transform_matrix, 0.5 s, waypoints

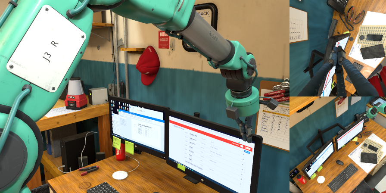R 825 7 1260, 42 2 -91, -49 -84 -24, 2. Camera 38 -344 1599, 63 74 -23, 76 -65 -1
matrix: 0.763 -0.489 0.423 0.825 -0.545 -0.838 0.015 0.007 0.347 -0.242 -0.906 1.260; gripper: 0.002

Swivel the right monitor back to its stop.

matrix: 0.761 -0.490 0.426 0.837 -0.547 -0.837 0.013 0.000 0.350 -0.242 -0.905 1.260; gripper: 0.000
